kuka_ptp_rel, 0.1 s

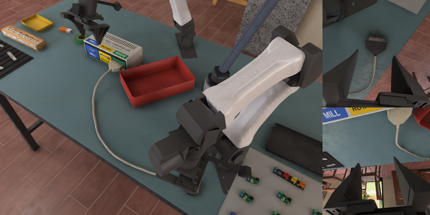R joints 21 21 71 66 84 -27, 449 -149 164, 31 24 -92, -75 66 -9, 73. L joints -24 -25 136 69 83 -56, 177 369 63, 5 -11 -99, 54 84 -7, 75. Camera 322 619 665, -11 -64 -76, -99 14 3

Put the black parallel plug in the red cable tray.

L: PTP_REL {A1 0.42, A2 0.56, A3 2.07, A4 -2.62, A5 0.00, A6 0.34}
